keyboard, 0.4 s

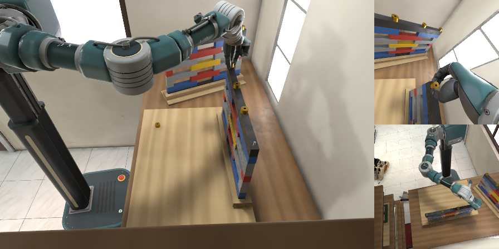R 148 444 773, 0 100 -1, 52 1 85, 14, tips 14 33 124, 23 62 125, 6 62 124, -10 40 63, -21 39 57. Base. Camera 743, -1 70 72, 100 2 0

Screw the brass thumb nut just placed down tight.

> w1 e37 x14 thumb 1 0 -1 ring 0 0 -5 little 1 1 -2
